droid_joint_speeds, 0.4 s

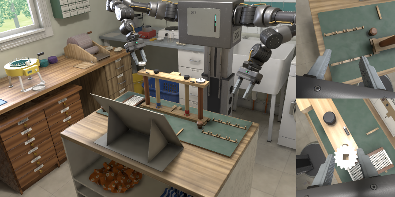R joints 113 49 -112 117 -49 13 -91, 505 -202 297, 14 48 -87, 96 -27 0, 44. L joints 109 72 -122 128 -46 -19 -67, 480 369 210, 48 -22 -85, -41 -91 0, 56. Torso joints 880. Base. Camera 1664 754 826, -69 -56 -46, -59 80 -8

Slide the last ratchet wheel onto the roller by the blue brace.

[-0.05, -0.11, 0.01, 0.04, 0.04, -0.18, 0.25, 0.69, 0.00, -0.01, 0.00, 0.01, -0.01, -0.01, 0.02, 0.49, 0.000, 0.000, 0.000, 0.000]
